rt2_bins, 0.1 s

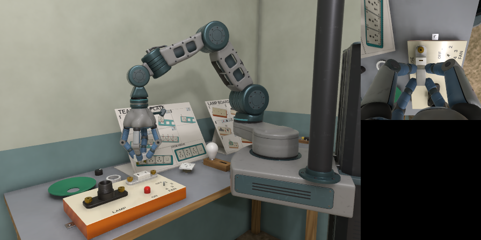R 469 161 132, 0 0 -100, -38 92 0, 30, tips 0 -24 156, 25 0 156, 0 25 156, -25 0 156. Base. Camera -25 831 374, 45 -88 -15, -89 -45 -2

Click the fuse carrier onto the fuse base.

0 128 128 120 128 128 128 232 128 128 128 128 128 128 128 128 128 128 128 128 128 128 128
